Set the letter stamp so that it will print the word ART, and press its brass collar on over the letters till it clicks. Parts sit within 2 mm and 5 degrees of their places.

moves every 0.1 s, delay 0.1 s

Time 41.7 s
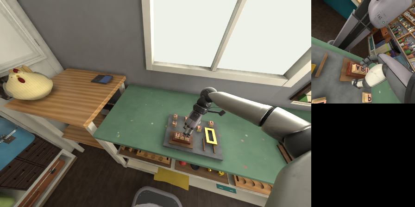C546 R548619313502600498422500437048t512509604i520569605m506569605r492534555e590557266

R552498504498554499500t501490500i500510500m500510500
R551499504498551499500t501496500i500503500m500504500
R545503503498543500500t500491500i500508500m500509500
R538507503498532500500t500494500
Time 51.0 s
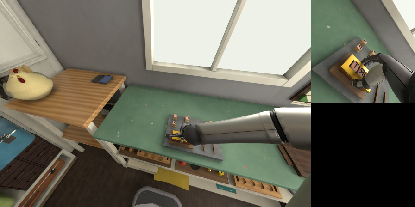C546 R536628311496600494528507596046t513509605i520568605m506568605r491536547e576529260

R500502499506500499500
hold
hold
hold
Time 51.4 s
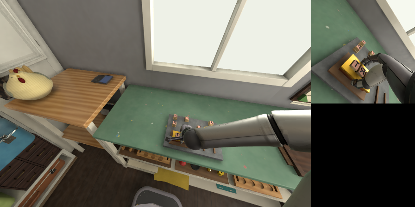C546 R536628311497600500528501596046t513509605i520568605m506568605r491536547e577531261

hold
R499500499
R499502499
R500503499500500501500
R500504500
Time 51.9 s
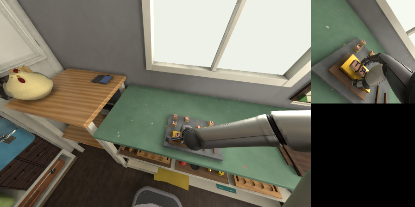C546 R536629311497600500528501596046t513509605i520568605m506568605r491536547e577531262

R500503500500499501500
R500503500500499501500
R499500499
R499497499
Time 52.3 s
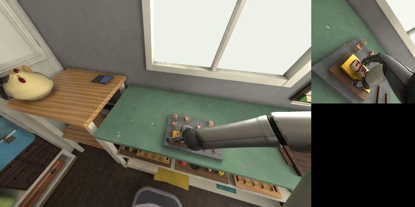C546 R536629311496600501527500596046t513509605i520568605m506568605r491536547e578532262

R499496499
R499495500
R499495500
hold
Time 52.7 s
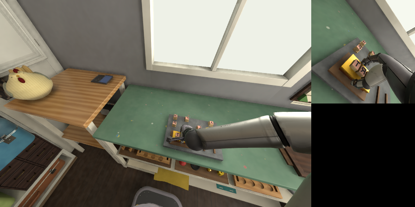C546 R536629311495600500527501596046t513509605i520568605m506568605r491536547e578531261

R499497499
hold
hold
hold
